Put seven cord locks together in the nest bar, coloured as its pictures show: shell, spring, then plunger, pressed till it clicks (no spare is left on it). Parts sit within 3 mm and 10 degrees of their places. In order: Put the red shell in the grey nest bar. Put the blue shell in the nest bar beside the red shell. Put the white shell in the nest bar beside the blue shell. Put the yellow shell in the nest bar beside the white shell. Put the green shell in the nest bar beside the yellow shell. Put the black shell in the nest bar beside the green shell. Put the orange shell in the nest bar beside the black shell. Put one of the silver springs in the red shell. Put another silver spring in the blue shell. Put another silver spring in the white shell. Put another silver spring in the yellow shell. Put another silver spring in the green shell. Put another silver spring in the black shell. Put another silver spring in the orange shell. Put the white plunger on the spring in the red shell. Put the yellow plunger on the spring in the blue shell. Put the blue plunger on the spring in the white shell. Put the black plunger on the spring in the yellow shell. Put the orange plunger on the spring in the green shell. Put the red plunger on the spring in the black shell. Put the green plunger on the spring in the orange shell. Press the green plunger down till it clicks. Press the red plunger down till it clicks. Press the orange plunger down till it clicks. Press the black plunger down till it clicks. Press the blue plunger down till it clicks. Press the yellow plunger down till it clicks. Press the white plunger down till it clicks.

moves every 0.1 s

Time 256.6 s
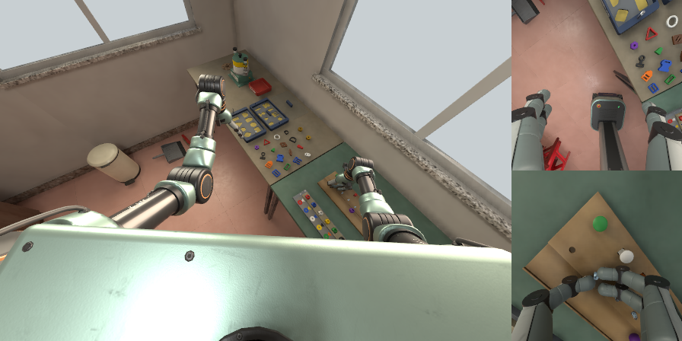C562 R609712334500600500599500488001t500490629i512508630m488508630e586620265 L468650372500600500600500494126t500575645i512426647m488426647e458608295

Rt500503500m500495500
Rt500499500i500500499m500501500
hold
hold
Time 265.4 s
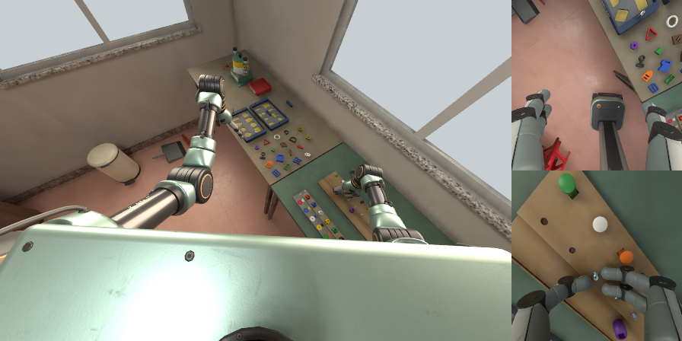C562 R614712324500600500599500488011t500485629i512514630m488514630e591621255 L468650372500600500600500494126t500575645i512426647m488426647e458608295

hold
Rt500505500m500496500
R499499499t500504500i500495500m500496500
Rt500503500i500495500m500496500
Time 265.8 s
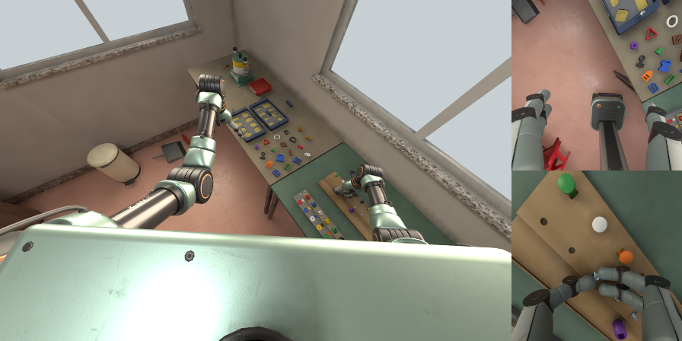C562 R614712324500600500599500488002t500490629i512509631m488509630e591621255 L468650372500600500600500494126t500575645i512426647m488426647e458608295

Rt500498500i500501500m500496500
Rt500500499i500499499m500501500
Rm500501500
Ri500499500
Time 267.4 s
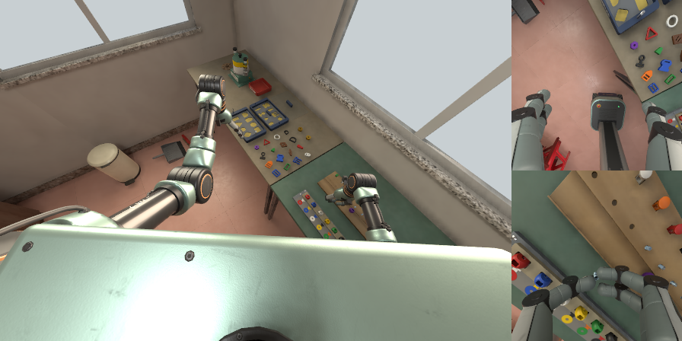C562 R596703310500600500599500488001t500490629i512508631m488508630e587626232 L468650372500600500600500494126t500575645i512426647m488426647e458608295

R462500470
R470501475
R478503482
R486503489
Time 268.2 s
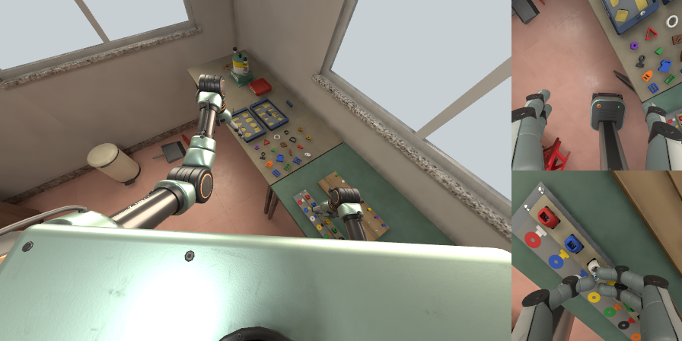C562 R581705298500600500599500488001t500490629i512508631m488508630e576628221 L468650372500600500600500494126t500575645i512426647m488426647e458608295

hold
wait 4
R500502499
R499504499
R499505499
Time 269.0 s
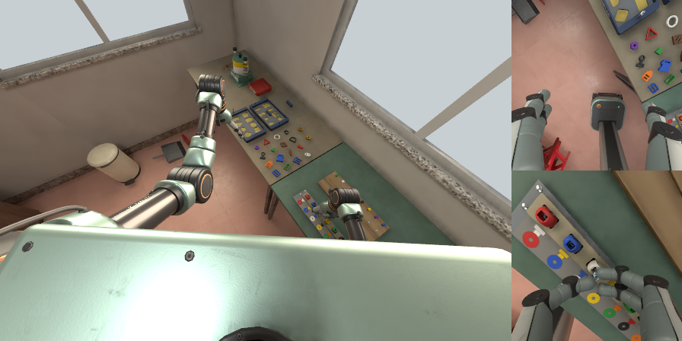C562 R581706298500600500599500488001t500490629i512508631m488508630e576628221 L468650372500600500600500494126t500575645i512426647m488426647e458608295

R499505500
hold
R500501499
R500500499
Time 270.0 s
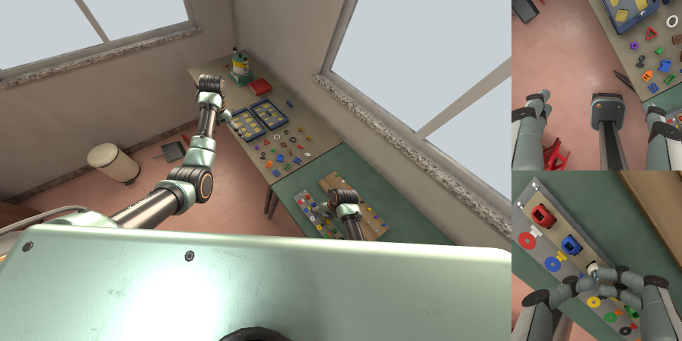C562 R581707298500600500599500488001t500490629i512508631m488508630e575628221 L468650372500600500600500494126t500575645i512426647m488426647e458608295

Rt500496500i500504500m500504500
Rt500496500i500505500m500505500
hold
hold
hold
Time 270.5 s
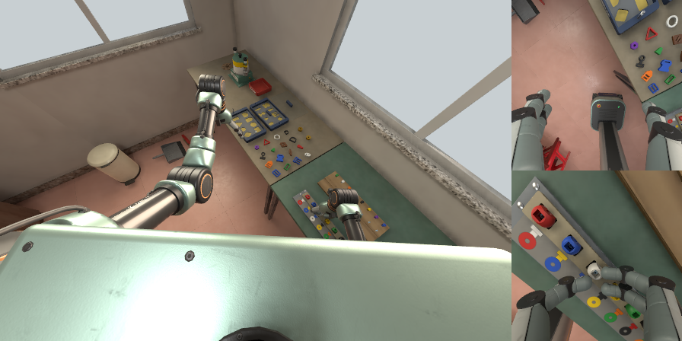C562 R581707298500600500599500488011t500485629i512514631m488514630e575628221 L468650372500600500600500494126t500575645i512426647m488426647e458608295

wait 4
R502494500
R507490502
R520491508
R534494515
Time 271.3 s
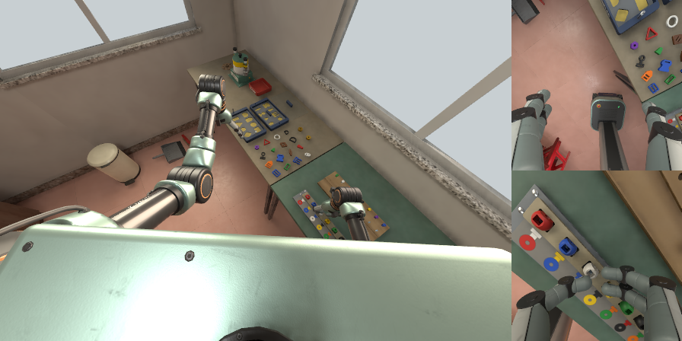C562 R584705300500600500599500489011t500485629i512514631m488514630e579628222 L468650372500600500600500494126t500575645i512426647m488426647e458608295

R545497520
R549498521
R550499521
R549499521
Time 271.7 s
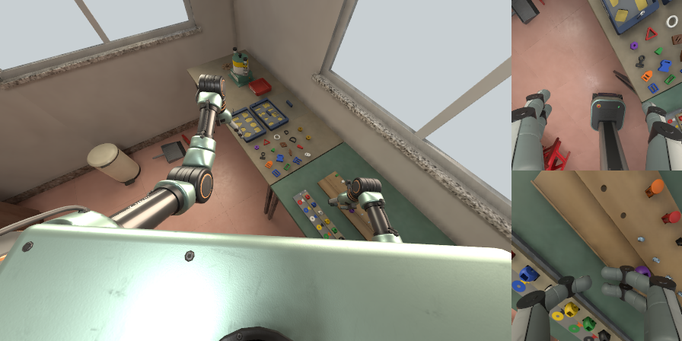C562 R604704308500600500599500488011t500485629i512514631m488514630e593624232 L468650372500600500600500494126t500575645i512426647m488426647e457608295

R543501518
R536503515
R523508509
R510511504
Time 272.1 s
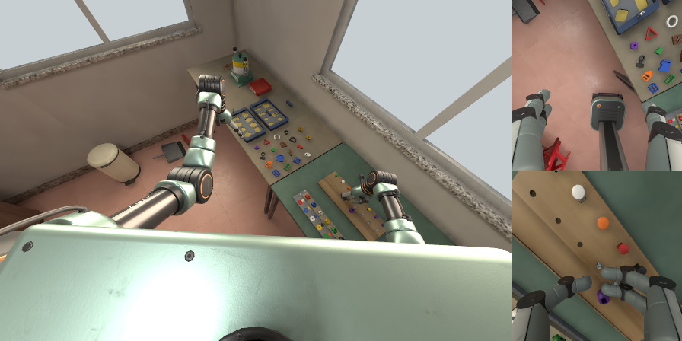C562 R619707315499600500599501488011t500485629i512514631m488514630e598620243 L468650372500600500600500494126t500575645i512426647m488426647e457608295

R501509500
R500505500
R499501499
hold
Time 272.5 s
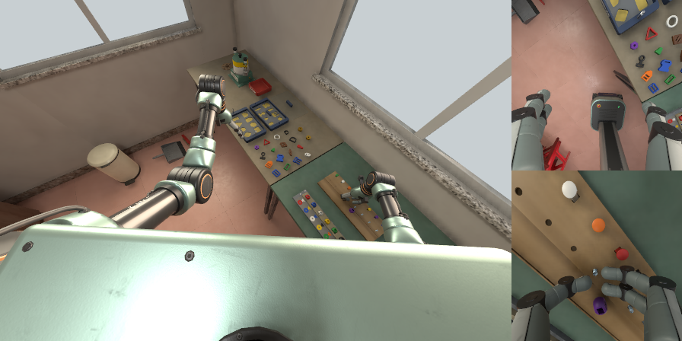C562 R620710315500600500599500488011t500485629i512514631m488514630e597621245 L468650372500600500600500494126t500575645i512426647m488426647e458608295

hold
hold
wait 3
R499503499
R499507499
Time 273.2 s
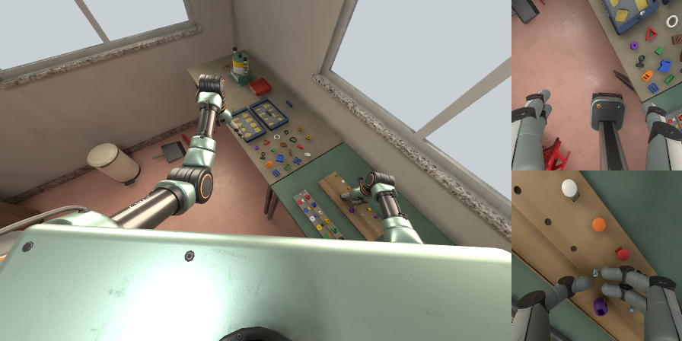C562 R620711315500600500599500488011t500485629i512514631m488514630e597621245 L468650372500600500600500494126t500575645i512426647m488426647e458608295

R499507500
R499504500
hold
hold
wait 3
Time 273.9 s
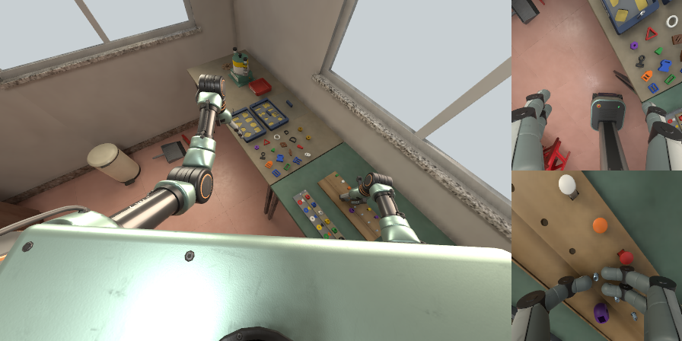C562 R620712315500600500599500488011t500485629i512514630m488513630e596621246 L468650372500600500600500494126t500575645i512426647m488426647e458608295

hold
hold
R499498498
hold
hold
R500500499
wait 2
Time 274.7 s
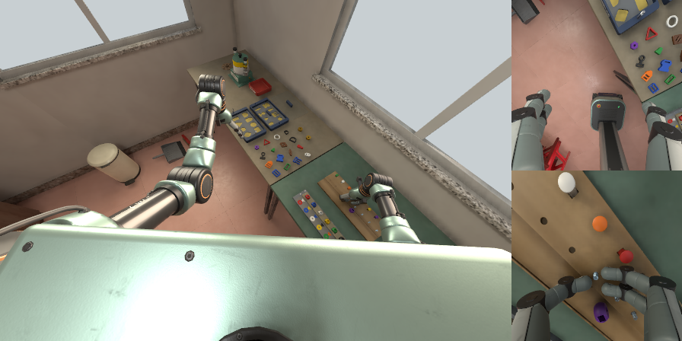C562 R620712315500600500599500488011t500485629i512514630m488513630e596621246 L468650372500600500600500494126t500575645i512426647m488426647e458608295

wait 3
Rt500499501
Ri500501501
hold
hold
Rt500505500i500496500m500496500
Ri500495500
Rm500496500
Rt500504500i500495500m500496500
Ri500495500m500496500
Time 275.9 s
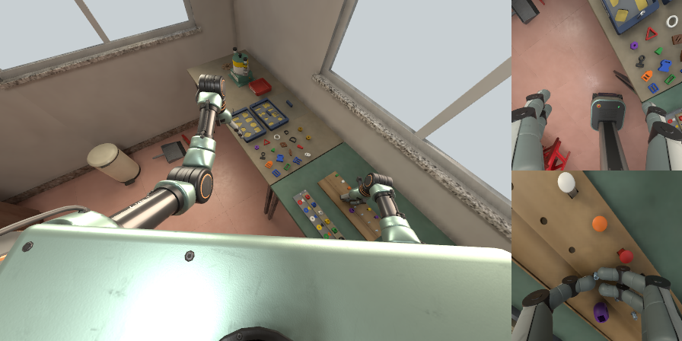C562 R620713315500600500599500488002t500490629i512509630m488509630e596621246 L468650372500600500600500494126t500575645i512426647m488426647e458608295

Rt500498500i500500501m500496500
Rt500499500i500499500m500501500
hold
Rt500501500m500501500
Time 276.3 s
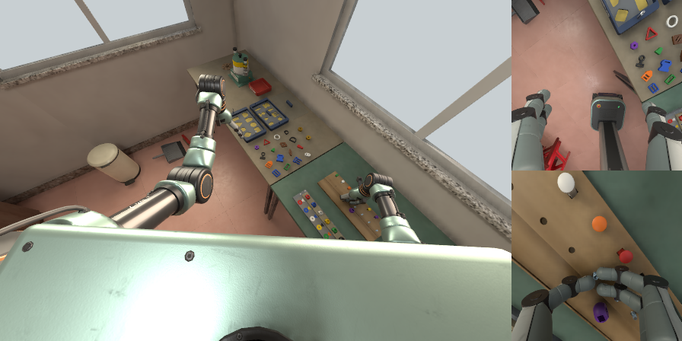C562 R620712315500600500599500488001t500489629i512508630m488508630e596621246 L468650372500600500600500494126t500575645i512426647m488426647e458608295

hold
R499498499
R499495499
R499490499
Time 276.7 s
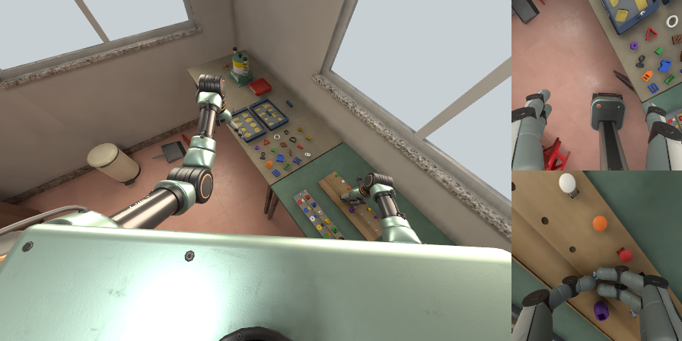C562 R620712315500600500599500488001t500490629i512508631m488508630e596621245 L468650372500600500600500494126t500575645i512426647m488426647e458608295

R499485500
R494481496
R486479488
R475483478
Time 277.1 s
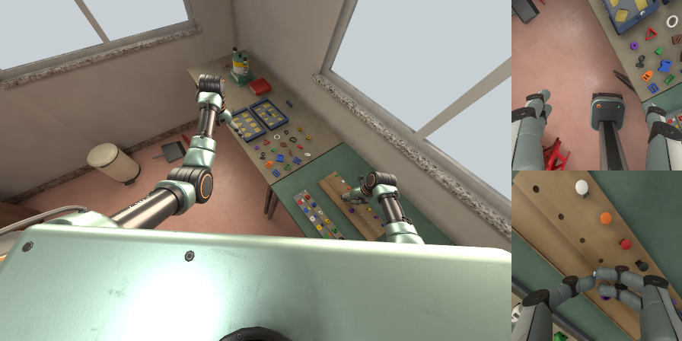C562 R616704312500600500599500489001t500490629i512508631m488508630e598621239 L468650372500600500600500494126t500575645i512426647m488426647e457608295

R464491470
R456497464
R455499463
R458499466
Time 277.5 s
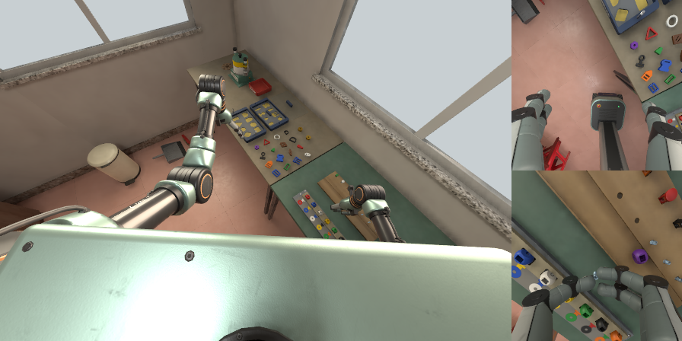C562 R599703298500600501599500488001t500490629i512508631m488508630e594622224 L468650372500600500600500494126t500575645i512426647m488426647e458608295

R462500468
R470501475
R478502482
R486503489
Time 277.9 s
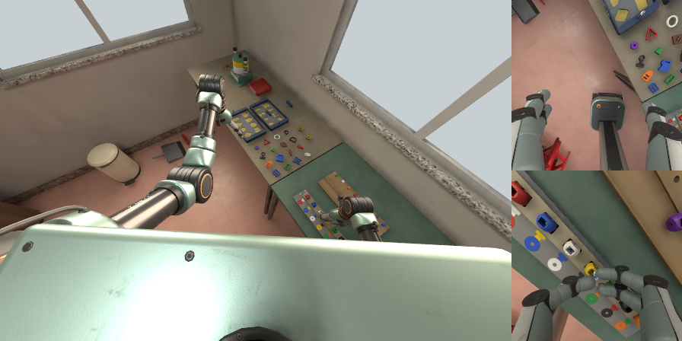C562 R588704289500600500599500488001t500490629i512508631m488508630e586623213 L468650372500600500600500494126t500575645i512426647m488426647e458608295

R493503495
R497502497
hold
hold
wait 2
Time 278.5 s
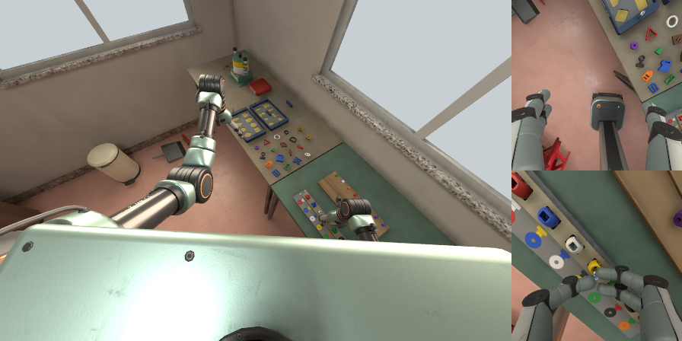C562 R587705288500600500599500488001t500490629i512508631m488508630e584624212 L468650372500600500600500494126t500575645i512426647m488426647e458608295

hold
Ri500499499
hold
hold
R500501500
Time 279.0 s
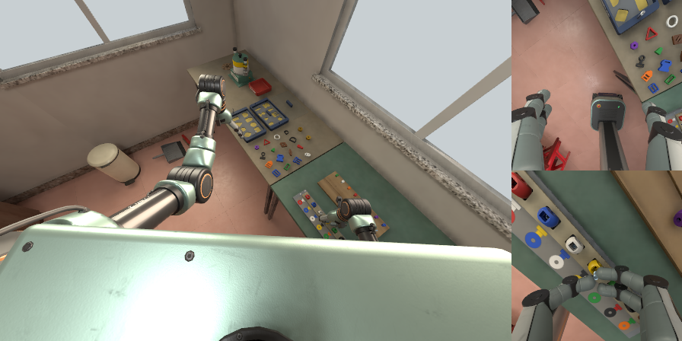C562 R587705288500600500599500488001t500490629i512508630m488508630e584624212 L468650372500600500600500494126t500575645i512426647m488426647e458608295

R500503500
R499505499
R499505499
R499503499
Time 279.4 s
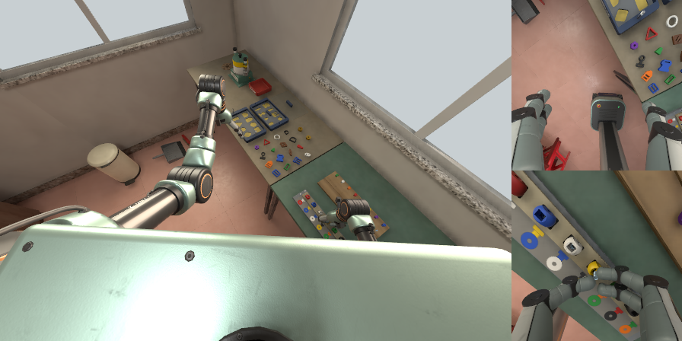C562 R587707288500600500599500488001t500490629i512508630m488508630e583624212 L468650372500600500600500494126t500575645i512426647m488426647e458608295

R500501500
R500500499
hold
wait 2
Ri500499500
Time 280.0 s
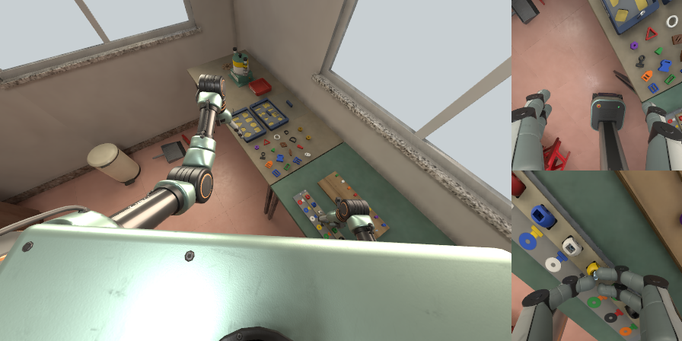C562 R587707288500600500599500488001t500490629i512508630m488508630e583624212 L468650372500600500600500494126t500575645i512426647m488426647e458608295

Rt500498500i500502500m500502500
Rt500497500i500503500m500503500
Rt500495500i500505500m500505500
Ri500505500m500505500
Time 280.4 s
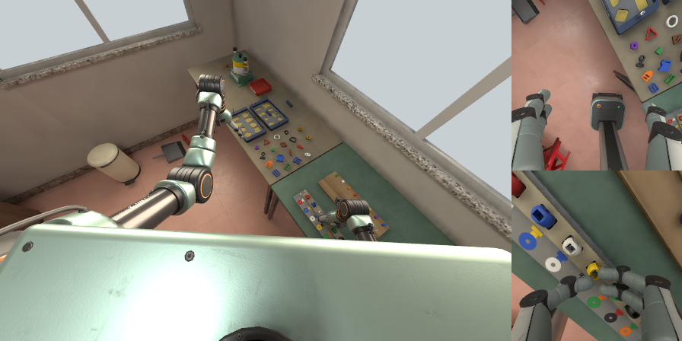C562 R587707288500600500599500488006t500487630i512510630m488510630e583624212 L468650372500600500600500494126t500575645i512426647m488426647e458608295

Rt500498500
hold
hold
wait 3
R501497500
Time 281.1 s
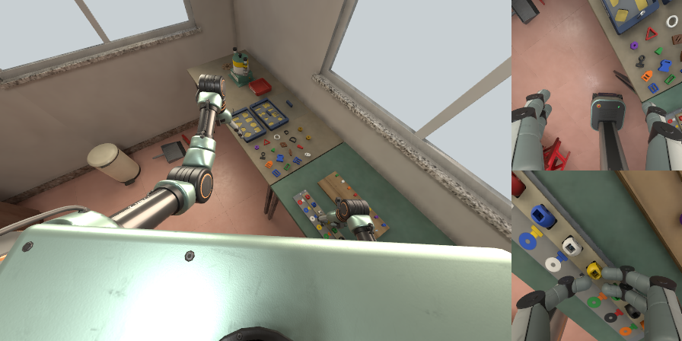C562 R587707288500600500599500488012t500485630i512514631m488514630e583624212 L468650372500600500600500494126t500575645i512426647m488426647e458608295

R504492500
R515489502500499500500
R531492505500498500500
R545496508500498500500
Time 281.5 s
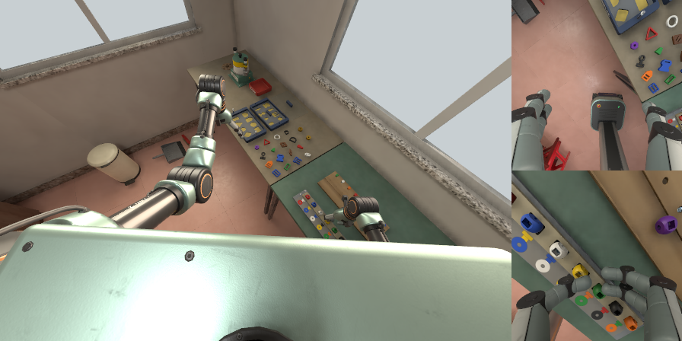C562 R596704290500600500600500490012t500485630i512514631m488514630e590622214 L468650372500600500600500494126t500575645i512426647m488426647e458608295

R553498510500498500500
R556499510500498500500
R555499510500497500500
R553500509500497500500
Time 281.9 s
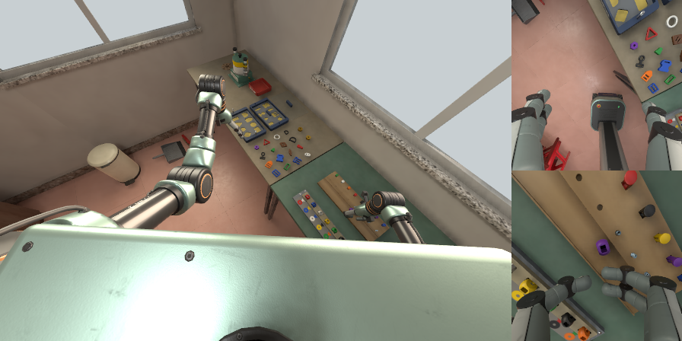C562 R618704294499600500600500494012t500485630i512514631m488514630e605616221 L468650372500600500600500494126t500575645i512426647m488426647e457608295

R546502508501498499500
R535505506501498499500
R518510503
R508510501
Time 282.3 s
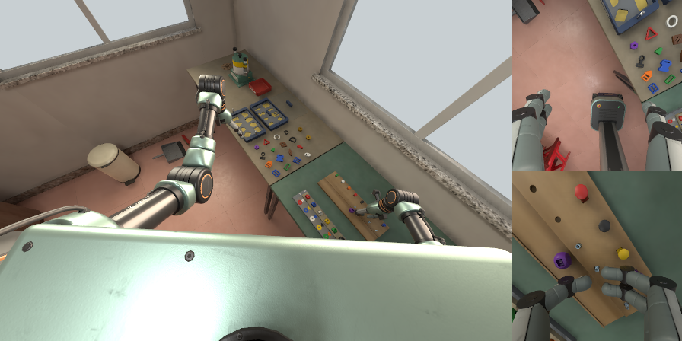C562 R631707296500600500600500496012t500485630i512514631m488514630e609614228 L468650372500600500600500494126t500575645i512426647m488426647e457608295

R501507500
R499503499
hold
hold
hold
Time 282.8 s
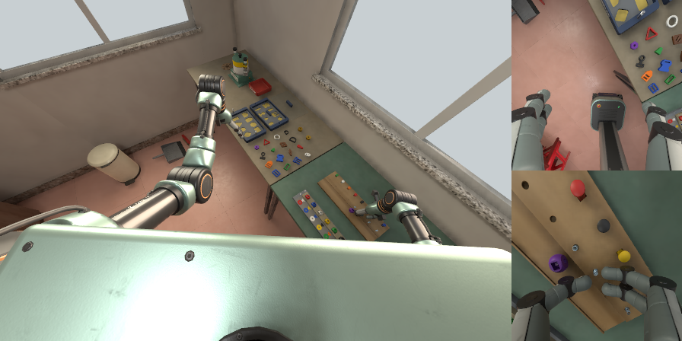C562 R632710297500600500600500496012t500485630i512514631m488514630e608615229 L468650372500600500600500494126t500575645i512426647m488426647e457608295

hold
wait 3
R499503499
R499508499
R499507499
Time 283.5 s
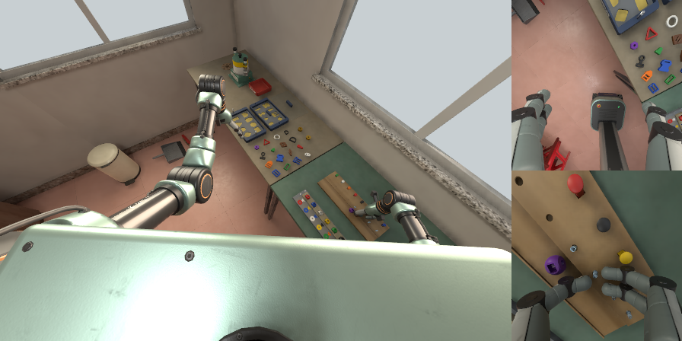C562 R632712296500600500600500496012t500485630i512514631m488514630e607615230 L468650372500600500600500494126t500575645i512426647m488426647e457608295

R498504500
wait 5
Rt500499501
hold
Ri500500501
hold
hold
R500498499
hold
R499499499
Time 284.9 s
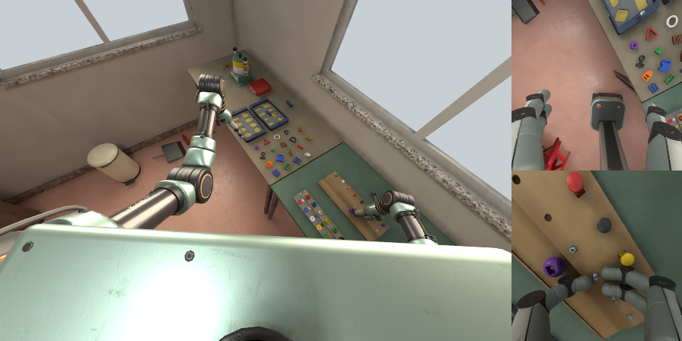C562 R632712297500600500600500496012t500485630i512514631m488514630e606616231 L468650372500600500600500494126t500575645i512426647m488426647e457608295

R499500499
hold
hold
Ri500500499
Rt500500499
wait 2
R499499499i500500501m500500501
Rt500500501
Rm500501501
hold
Rt500504500i500496500m500496500
Rt500505500i500495500m500495500
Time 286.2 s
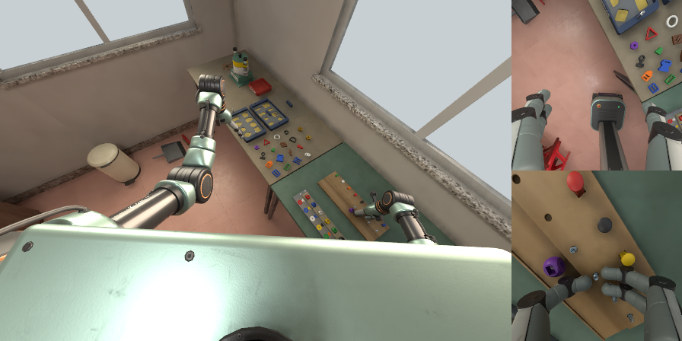C562 R632712297500600500600500496010t500485629i512513631m488513631e606616231 L468650372500600500600500494126t500575645i512426647m488426647e458608295

Ri500495500
Rt500504500i500495500m500495500
Rt500503500i500495500m500495500
Rt500499500i500500501m500495500
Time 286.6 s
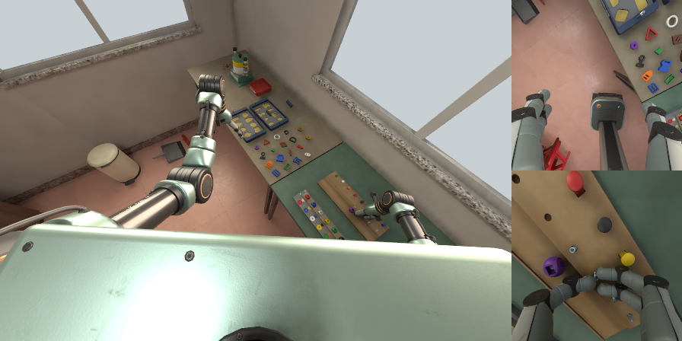C562 R632712297500600500600500496000t500490630i512508631m488507630e606616231 L468650372500600500600500494126t500575645i512426647m488426647e458608295

Ri500500499m500501500
Ri500500499
Rt500501500i500499500m500501500
R499497499
